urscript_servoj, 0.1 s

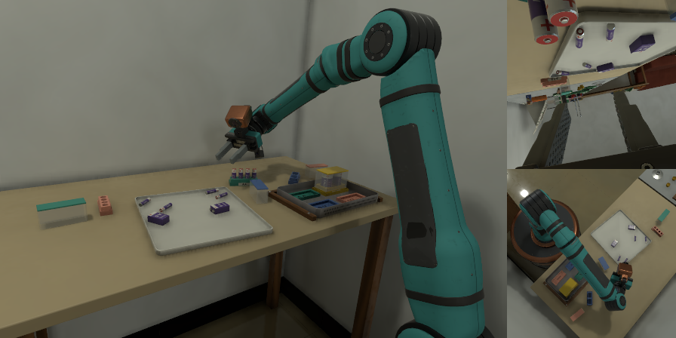R joints -6 18 101 54 98 -128, 678 246 105, -49 75 -45, -84 -55 0, 45. Camera -243 541 367, 88 -37 -29, -37 -93 6
servoj([-0.1093, 0.3113, 1.7602, 0.9352, 1.7129, -2.2309])
rq_move(151)

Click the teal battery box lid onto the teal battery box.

servoj([-0.2256, 0.2552, 1.7787, 0.9015, 1.5374, -2.1188])
